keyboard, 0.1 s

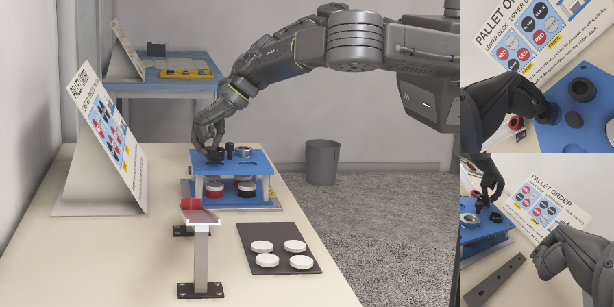R 7 325 1590, -13 96 -25, -89 -22 -40, 0, tips 17 37 67, 15 40 104, 5 37 62, -8 34 55, -19 33 51. L -38 358 1338, 0 100 0, 99 0 11, 3, tips 12 -30 104, 19 -45 105, 5 -46 105, -8 -36 47, -18 -35 43. Camera 476, 1 26 96, 100 -3 0

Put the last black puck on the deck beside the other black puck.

L> f1 w1 x3
